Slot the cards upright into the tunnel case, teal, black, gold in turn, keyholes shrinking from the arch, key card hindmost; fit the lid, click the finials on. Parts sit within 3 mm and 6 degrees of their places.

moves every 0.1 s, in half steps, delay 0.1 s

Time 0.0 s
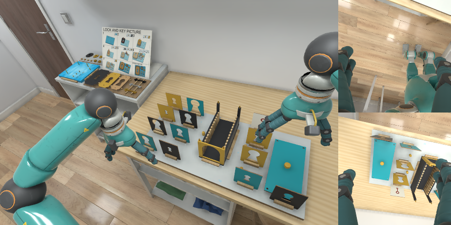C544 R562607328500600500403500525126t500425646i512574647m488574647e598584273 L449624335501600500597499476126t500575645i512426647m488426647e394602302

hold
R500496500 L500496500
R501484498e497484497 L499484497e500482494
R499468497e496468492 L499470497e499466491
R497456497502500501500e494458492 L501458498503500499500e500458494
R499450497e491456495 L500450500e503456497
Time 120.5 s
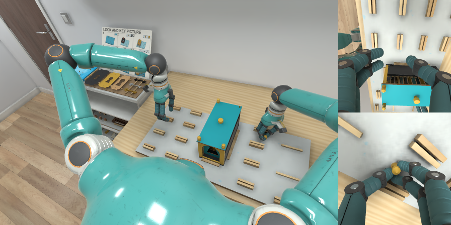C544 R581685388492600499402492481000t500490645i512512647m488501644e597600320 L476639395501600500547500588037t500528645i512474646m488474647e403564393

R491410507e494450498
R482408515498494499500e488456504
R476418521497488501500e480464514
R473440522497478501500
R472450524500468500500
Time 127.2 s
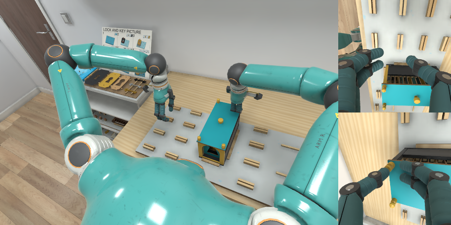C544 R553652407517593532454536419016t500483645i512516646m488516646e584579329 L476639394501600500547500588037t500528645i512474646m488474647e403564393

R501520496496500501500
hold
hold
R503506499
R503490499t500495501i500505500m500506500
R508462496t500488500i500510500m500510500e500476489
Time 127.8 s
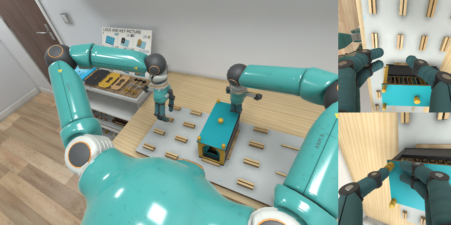C544 R553652406517593532455536419016t500482645i512516646m488516646e584579329 L476639394501600500547500588037t500528645i512474646m488474647e404564393

R520438490495500502500t500487500e506466477
R543446473487500506500t500494500
R566472462479500512500
R580490454474500514500t500502500
R584490453475500512500
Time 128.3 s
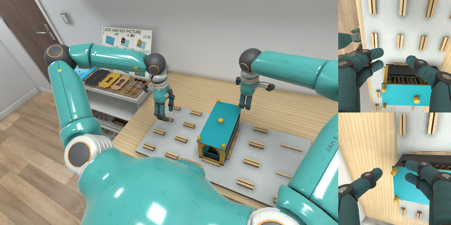C544 R562641401512597522453526415037t500471646i512526646m488525646e588575322 L476639394501600500547500588037t500528645i512474646m488474647e403564393

R582492454477500511500e527508471
R575492456477500511500e519504475
R554496466482500509500e512502483
R534498482489500507500
R515500493495500502500
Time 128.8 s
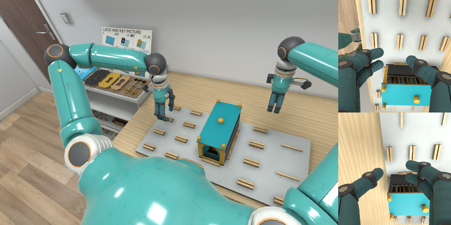C544 R582639388501600502452502412036t500473646i512526646m488525646e595577314 L476639394501600500547500588037t500528645i512474646m488474647e403564393

R508498496
hold
hold
hold
hold
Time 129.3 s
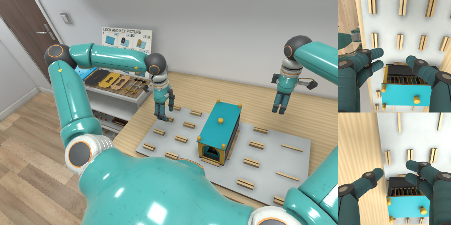C544 R584639387500600500452500412036t500473646i512526646m488525646e596577314 L476639394501600500547500588037t500528645i512474646m488474647e403564393

hold
hold
hold
hold
hold
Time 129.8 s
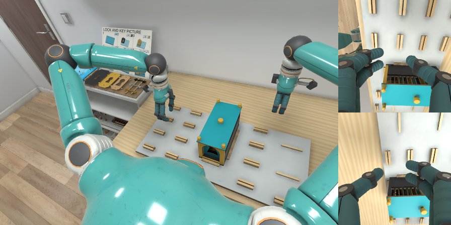C544 R584639387500600500452500412036t500473646i512526646m488525646e596577314 L476639394501600500547500588037t500528645i512474646m488474647e403564393

hold
hold
hold
hold
hold
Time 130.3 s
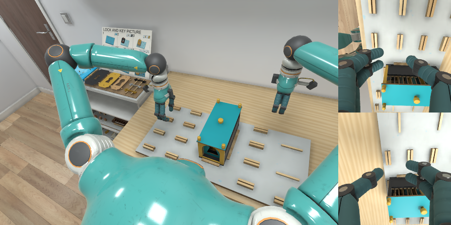C544 R584639387500600500452500412036t500473646i512526646m488525646e596577314 L476639394501600500547500588037t500528645i512474646m488474647e403564393

done
